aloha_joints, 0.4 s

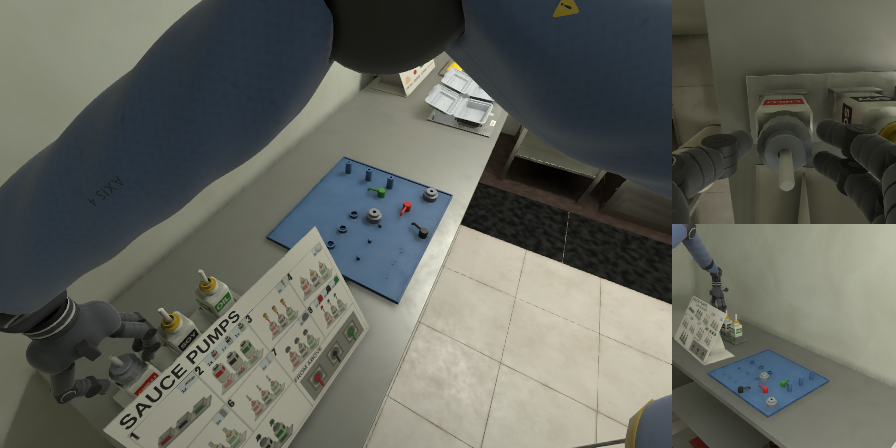R joints 114 -16 -146 65 -36 44 -84, 903 192 139, -1 -1 -100, -8 -100 1, 53, tips 0 -39 177, 15 37 178, -15 37 178. Torso joints 721. Base. Camera 479 161 729, 35 -58 -74, -85 -52 1
[1.991, -0.272, -2.552, 1.141, -0.629, 0.774, -1.466, 0.35, 0.000, -0.039, 0.177, 0.015, 0.037, 0.178, -0.015, 0.037, 0.178, 0.721, 0.000, 0.000, 0.000]

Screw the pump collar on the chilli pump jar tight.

[1.998, -0.272, -2.556, 1.155, -0.620, 0.766, -2.202, 0.35, 0.000, -0.039, 0.177, 0.015, 0.037, 0.178, -0.015, 0.037, 0.178, 0.720, 0.000, 0.000, 0.000]
